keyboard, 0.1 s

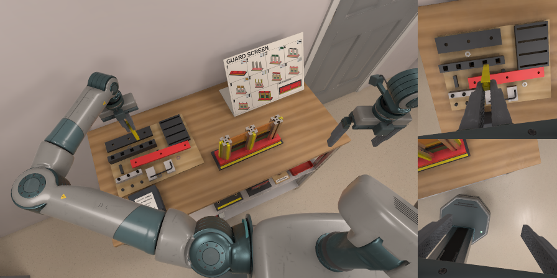R 433 706 352, 0 100 0, 100 0 -1, 128. L -338 843 498, 0 100 1, 91 -1 41, 11. Base. Camera 1084, -3 89 46, 100 3 0

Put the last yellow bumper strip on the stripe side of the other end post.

L> d20 r7 w1 x11
